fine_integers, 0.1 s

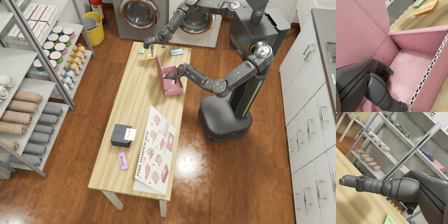R 679 -291 115, 36 -8 -93, 90 -22 36, 17, tips 90 0 67, 16 26 67, 4 32 55, -8 26 54, -14 23 66. L 565 -28 14, 2 0 -100, -92 38 -2, 67, tips 13 0 104, 18 -78 105, 3 -80 105, -10 -79 102, -23 -80 90. Base. Camera 887 1046 1448, -14 -50 -86, -96 27 1
67852,-29075,11463,22286,17493,3376,1693,8959,-46,6711,1596,2596,6676,438,3218,5493,-768,2644,5417,-1435,2273,6580,56518,-2832,1424,-17368,26019,-157,6675,1278,40,10390,1771,-7821,10531,341,-7971,10512,-1048,-7921,10212,-2341,-7991,8987,0,0,0

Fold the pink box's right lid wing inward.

69643,-26055,11394,20571,18934,4274,1815,8963,-40,6717,1596,2796,6276,439,3333,5459,-768,2944,5117,-1335,2273,6080,56459,-2747,735,-17433,26059,-42,6892,1366,37,10474,1767,-7837,10529,329,-8381,10603,-1052,-7904,10213,-2342,-8002,8988,3,1,1
